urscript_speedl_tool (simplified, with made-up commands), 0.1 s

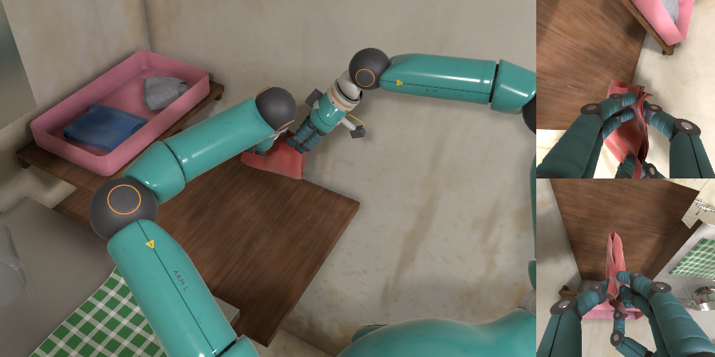R 66 695 850, -50 85 16, -28 2 -96, 2, tips 0 -23 144, 12 -4 145, -12 -4 145. L -16 703 870, -15 77 62, 19 -59 79, 0, tips 0 23 144, 12 6 144, -12 6 144. Base. Camera 1848, 1 68 73, 100 -2 0

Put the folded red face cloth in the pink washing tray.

right: speedl(in_tool([-0.139, -0.078, -0.071, 0.32, -0.15, 0.68]), a=5)
right: rq_move(255)
right: set_thumb([0.000, 0.000, 0.000])
right: set_index([0.000, 0.000, 0.000])
right: set_middle([0.000, 0.000, 0.000])
left: speedl(in_tool([0.077, 0.196, 0.016, -0.57, -0.25, 0.47]), a=5)
left: rq_move(255)
left: set_thumb([0.000, 0.000, 0.000])
left: set_index([0.000, 0.000, 0.000])
left: set_middle([0.000, 0.000, 0.000])
set_base([0.000, 0.000, 0.00])
